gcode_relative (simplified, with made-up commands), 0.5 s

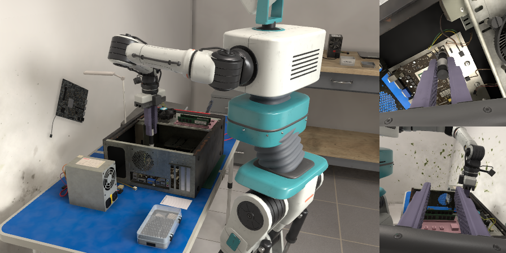R 448 -223 353, -23 97 1, 97 23 0, 42. L 494 123 156, 0 0 -100, 8 -100 0, 17. Base. Camera -555 1032 739, 63 -68 -38, -73 -68 1

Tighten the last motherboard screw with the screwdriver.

T2 G91 G1 X0.2 Y1.3 Z0.0 A-0.1 B0.3 C46.4 S0.2
